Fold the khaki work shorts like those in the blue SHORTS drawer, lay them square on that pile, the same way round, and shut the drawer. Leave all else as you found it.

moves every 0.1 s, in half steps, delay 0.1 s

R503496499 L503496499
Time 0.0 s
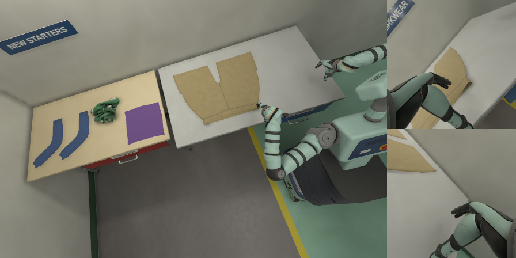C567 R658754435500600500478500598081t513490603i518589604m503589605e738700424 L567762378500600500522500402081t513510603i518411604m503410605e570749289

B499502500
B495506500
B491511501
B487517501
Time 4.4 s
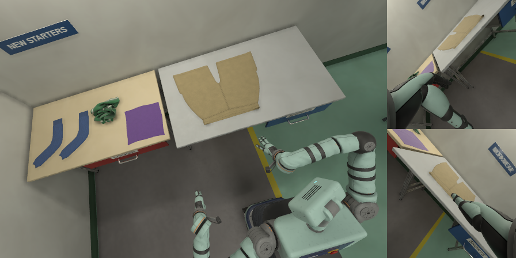C567 R563754316500600500473500596026t553584564i522618584m503626588e642700309 L474762255500600500527500404081t513510603i518411604m503410605e481749166

Rt499499502i498460507m501462513
Rt501498502i498458496m501452505
Rt503497501m500461496
hold
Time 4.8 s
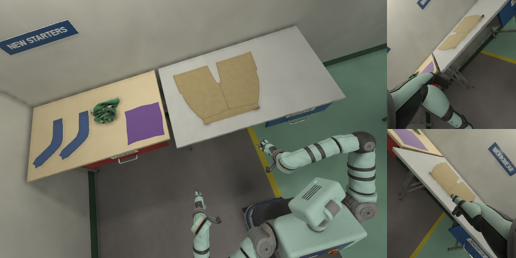C567 R563754316500600500473500596000t552582566i519570590m504578597e642700309 L474762255500600500527500404081t513510603i518411604m503410605e481749166

Rt502498501m500492496
hold
hold
R503502497497500501500
R506510492489502500500
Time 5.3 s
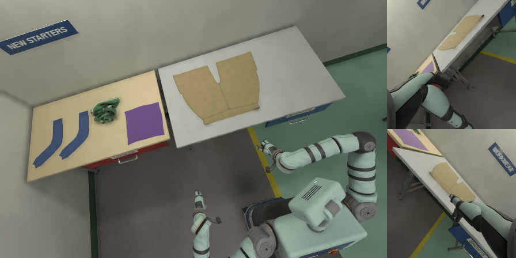C567 R563754316500600499473501596000t554580567i519568588m504570593e642700309 L474762255500600500527500404081t513510603i518411604m503410605e481749166

R508522482478504499500
R510536472465506500500e504528521
R513544462453510501500e508538527
R515546452443512501500e511552535
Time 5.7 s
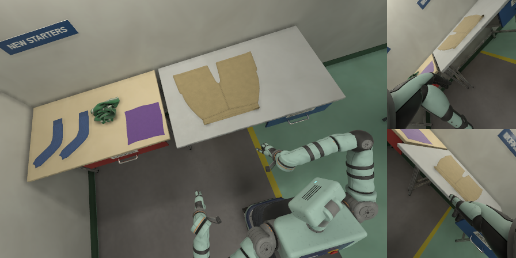C567 R564760311500599483476516596000t554580567i519568588m504570593e643704312 L474762255500600500527500404081t513510603i518411604m503410605e481749166

R518542440432514500500e516560538
R518536429420518502500e520572539
R516522424410522500500e522580538
R514502425402526500500e526590536
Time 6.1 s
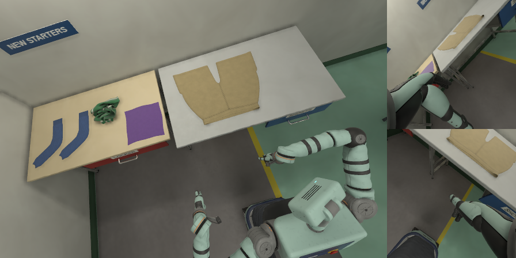C567 R567769297495578438486561578000t554580567i519568588m504570593e646716320 L474762255500600500527500404081t513510603i518411604m503410605e481749166

R512480433393528499500e538600532
R511460450387532498500e543608526
R509440475382534496500e547614517
R509426509375536495500e554618506
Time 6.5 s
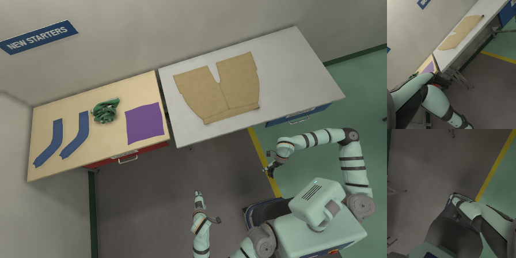C567 R568762281474502404498600502000t554580567i519568588m504570593e657743327 L474762255500600500527500404081t513510603i518411604m503410605e481749166

R514420548372538493500e562618495
R520428588370538492500e565616483
R529446622370536492500e566612470
R544474653369534494500e569606458
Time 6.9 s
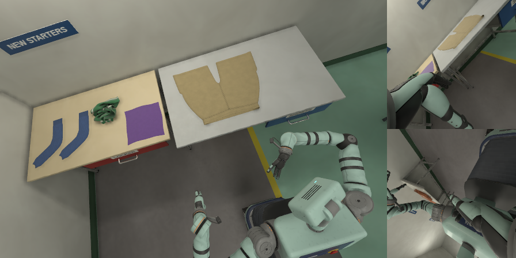C567 R570745292451435443493568427000t554580567i519568588m504570593e668760325 L474762255500600500527500404081t513510603i518411604m503410605e481749166

R561506674370532497500
R577542681372530498500
R594576677375528501500
R609604662381528506500
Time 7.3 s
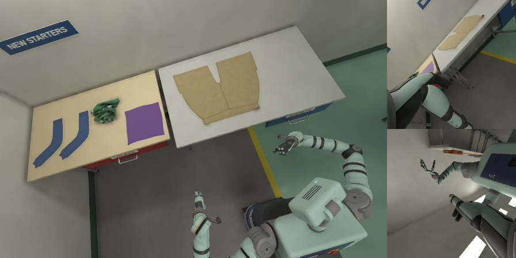C567 R582745332443424532473481406000t554580567i519568588m504570593e683780315 L474762255500600500527500404081t513510603i518411604m503410605e481749166

R620626639389526510500
R626640611396526513500e557548425
R627644583403524516500e550542426
R625642558413524518500e546528431
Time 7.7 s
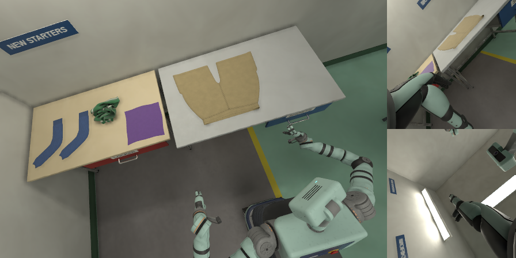C567 R608774366457475587462417458000t554580567i519568588m504570593e698791300 L474762255500600500527500404081t513510603i518411604m503410605e481749166

R618632535424524519500e539518436
R607618515435522519500e534512443
R595602503444520517500e528506451
R580584496454518515500e522504460
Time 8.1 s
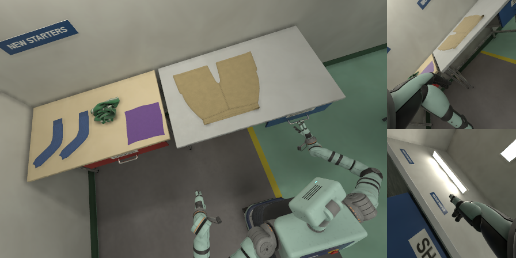C567 R636808375473529592475406522000t554580567i519568588m504570593e709795283 L474762255500600500527500404081t513510603i518411604m503410605e481749166

R563564491464514512500e516502468
R546548490474510510500e512502477
R530528491484508506500
R513510495
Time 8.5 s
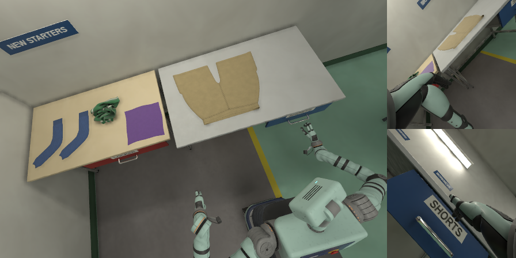C567 R649822373477549584486413547000t554580567i519568588m504570593e713795277 L474762255500600500527500404081t513510603i518411604m503410605e481749166

hold
hold
hold
hold
R501494498
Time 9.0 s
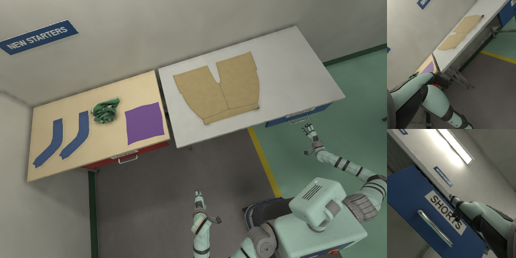C567 R650823373478550584487413548000t554580567i519568588m504570593e713795277 L474762255500600500527500404081t513510603i518411604m503410605e481749166

hold
hold
hold
R500496504
R498498510
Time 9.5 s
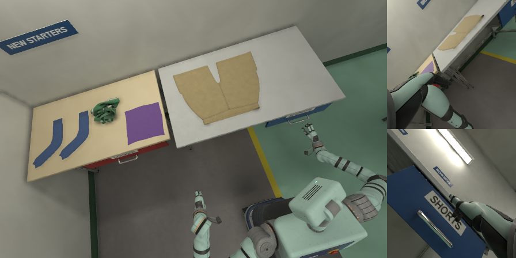C567 R650823373478550584487413548000t554580567i519568588m504570593e713794278 L474762255500600500527500404081t513510603i518411604m503410605e481749166

R495500517
R494500524
R495504526
R492506527
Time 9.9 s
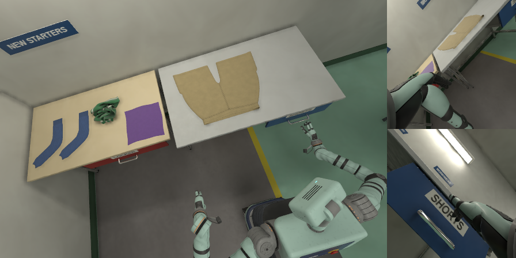C567 R649823378478550584487413548000t554580567i519568588m504570593e710796281 L474762255500600500527500404081t513510603i518411604m503410605e481749166

R491508529
R492510527
R493510525
R493510525
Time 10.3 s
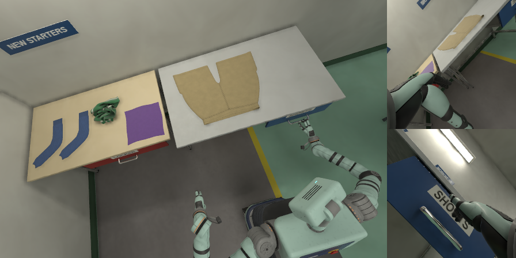C567 R647826384478550584487413548000t554580567i519568588m504570593e705799285 L474762255500600500527500404081t513510603i518411604m503410605e481749166

R495514526
R495518526
R495520517
R498524505
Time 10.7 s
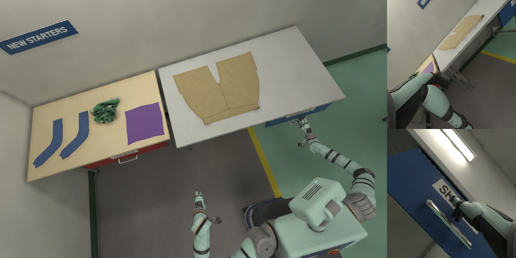C567 R645830390478550584487413548000t554580567i519568588m504570593e699801289 L474762255500600500527500404081t513510603i518411604m503410605e481749166

R500524500
R503522499
R501518498
R501512498
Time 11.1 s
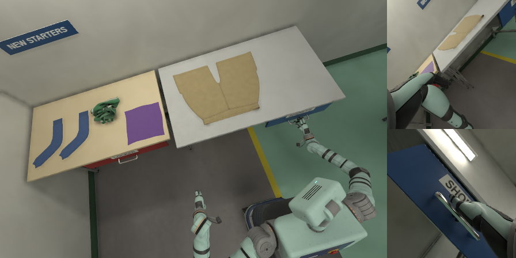C567 R645836391478550584487413548000t554580567i519568588m504570593e697803289 L474762255500600500527500404081t513510603i518411604m503410605e481749166

R501504498
hold
R502500501
hold
Ri500495496m500495496
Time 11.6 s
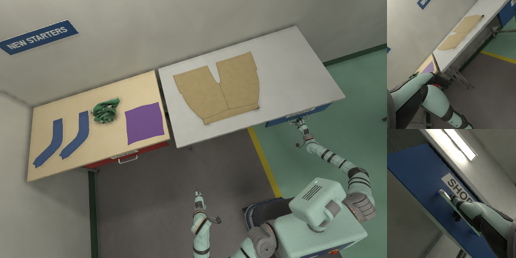C567 R645837391478550584487413548000t554582566i519568588m504570593e696804289 L474762255500600500527500404081t513510603i518411604m503410605e481749166

R502498495t501498502i500497499m500498499
R506498487i500494498m500494498
R508498477500500500500t501499501i500496498m500496498
R510496467i500495497m500495497
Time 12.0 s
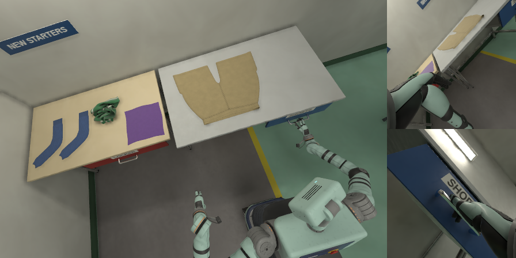C567 R645837389478550583487414549000t554581567i519565587m504565590e698803288 L474762255500600500527500404081t513510603i518411604m503410605e481749166

R512496459i500494497m500495497
R513498456i500494497m500495497
R513498456m500496497
R512500457m500497498
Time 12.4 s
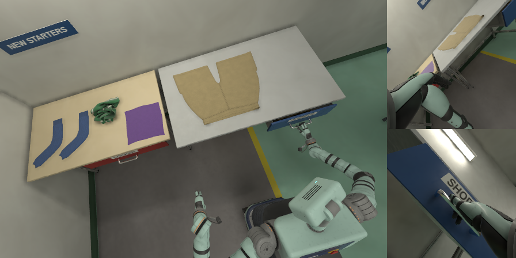C567 R648837380478550583487414549000t554581567i520561584m504559586e703803281 L474762255500600500527500404081t513510603i518411604m503410605e481749166

R512500457m500499499e521494478
R512500457i499498499e521492478
R512500457
R512500457
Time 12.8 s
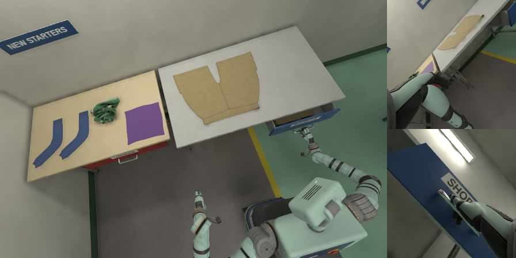C567 R650837372478550583487414549000t554581566i519561584m504558585e708801276 L474762255500600500527500404081t513510603i518411604m503410605e481749166

R512500457
R512500457
R512500457i500498500
R512500457
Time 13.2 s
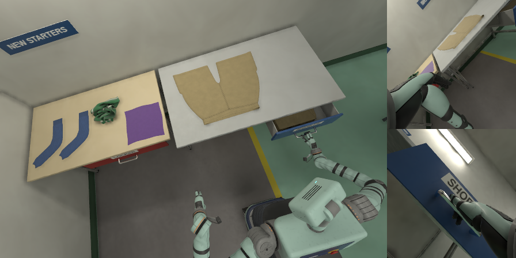C567 R652837364478550583487414549000t554581566i519562584m504558585e711800271 L474762255500600500527500404081t513510603i518411604m503410605e481749166

R512500457
R512498457i500498499
R514498458
R513500460
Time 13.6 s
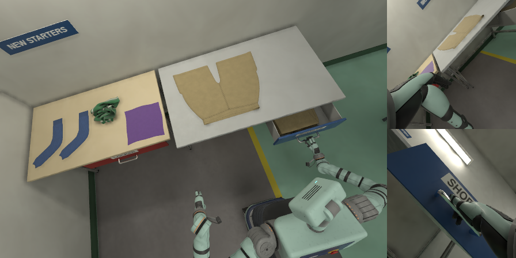C567 R655837354478550583487414549000t554581566i519562584m504558585e716798264 L474762255500600500527500404081t513510603i518411604m503410605e481749166

R512500457
R512500457e513488480
R512500457
R512500457
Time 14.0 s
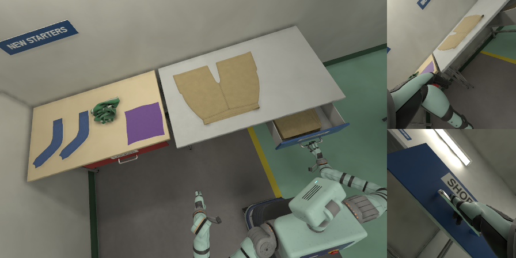C567 R657837345478550583487414549000t554581566i519562584m504558585e719795259 L474762255500600500527500404081t513510603i518411604m503410605e481749166

R512500457
R512498457
R513500462
R511500465
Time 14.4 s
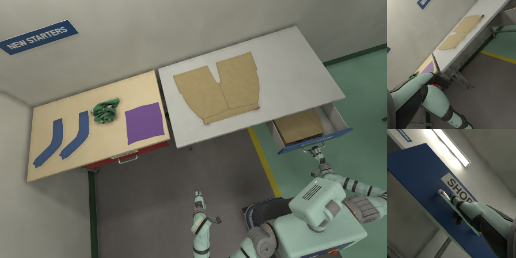C567 R659837337478550583487414549000t554581566i519562584m504558585e721793254 L474762255500600500527500404081t513510603i518411604m503410605e481749166

R508500473
R506500481
hold
R502498495
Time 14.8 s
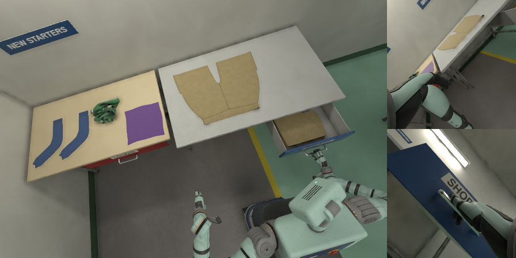C567 R660837333478550583487414549000t554581566i519562584m504558585e722792251 L474762255500600500527500404081t513510603i518411604m503410605e481749166

Rt500499501
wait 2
R503500493
R505500489
R504498486
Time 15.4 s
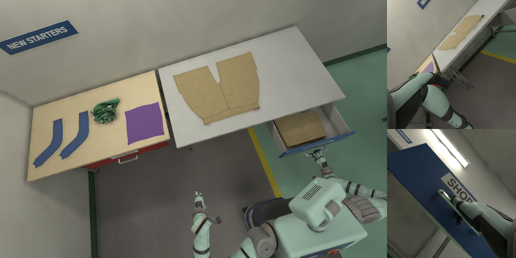C567 R660837332478550583487414549000t554581566i519562584m504558585e722791251 L474762255500600500527500404081t513510603i518411604m503410605e481749166

R505498485
R506500485
R506500487
R504498486
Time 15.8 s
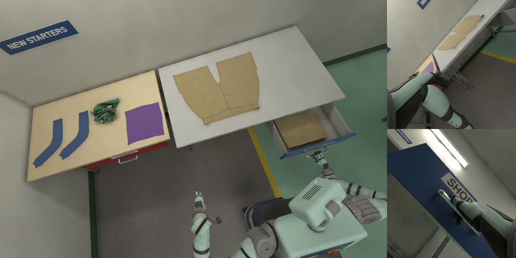C567 R661837330478550583487414549000t554581566i519562584m504558585e723790249 L474762255500600500527500404081t513510603i518411604m503410605e481749166

R504498486
R506500485
R506500485
R504498486
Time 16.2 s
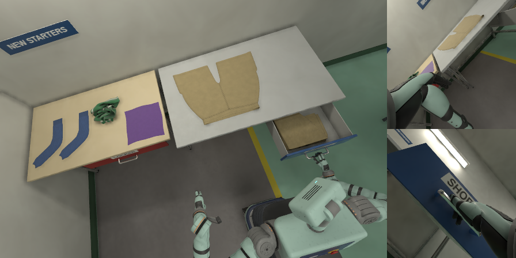C567 R662837327478550583487414549000t554581566i519562584m504558585e723790247 L474762255500600500527500404081t513510603i518411604m503410605e481749166

R504498486
R506500487
R506500485
R505498485
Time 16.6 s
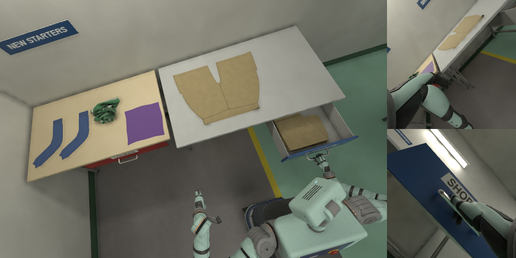C567 R662837325478550583487414549000t554581566i519562584m504558585e723789246 L474762255500600500527500404081t513510603i518411604m503410605e481749166

R504498486
R506500487
R506500487
R504498486
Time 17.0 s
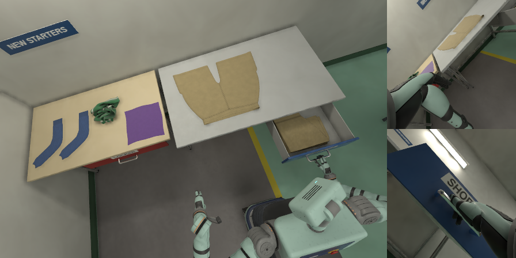C567 R663837322478550583487414549000t554581566i519562584m504558585e724788244 L474762255500600500527500404081t513510603i518411604m503410605e481749166

R504498486
R506500485
R506500485
R504498486
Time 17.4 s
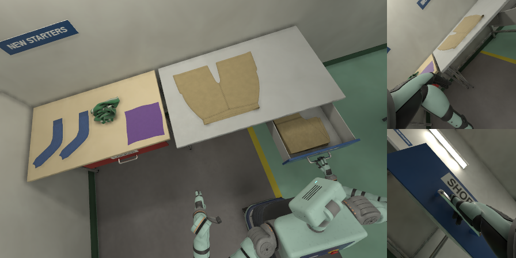C567 R664837320478550583487414549000t554581566i519562584m504558585e724787243 L474762255500600500527500404081t513510603i518411604m503410605e481749166

R504498486
R506500487
R506500487e503496499
R505498485e503494499
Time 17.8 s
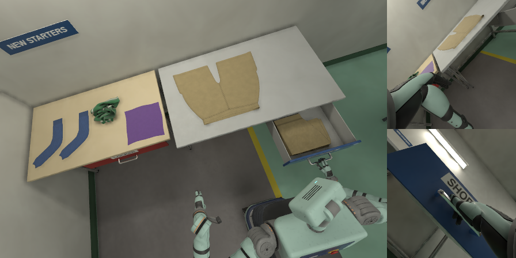C567 R664837318478550583487414549000t554581566i519562584m504558585e725786242 L474762255500600500527500404081t513510603i518411604m503410605e481749166

R505498485
R504500486
R504500486
R506500487
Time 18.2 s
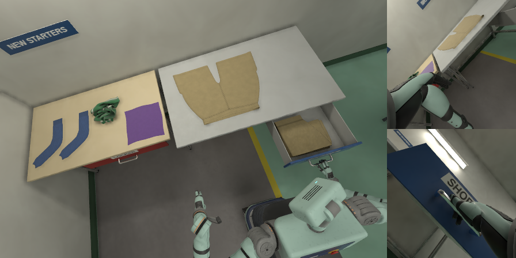C567 R665837315478550583487414549000t554581566i519561584m504558585e725785241 L474762255500600500527500404081t513510603i518411604m503410605e481749166

R506498487
R505498485
R505500485
R506500487
